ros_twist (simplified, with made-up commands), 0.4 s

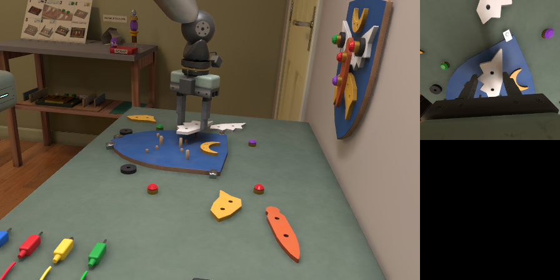R 615 135 53, -1 -3 -100, 92 -38 0, 54. Camera 727 -701 332, -7 93 -36, 99 10 6

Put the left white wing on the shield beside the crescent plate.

twist: {linear: {x: -0.001, y: -0.001, z: -0.033}, angular: {x: 0.00, y: 0.00, z: 0.00}}
gripper: {position: 0.049}
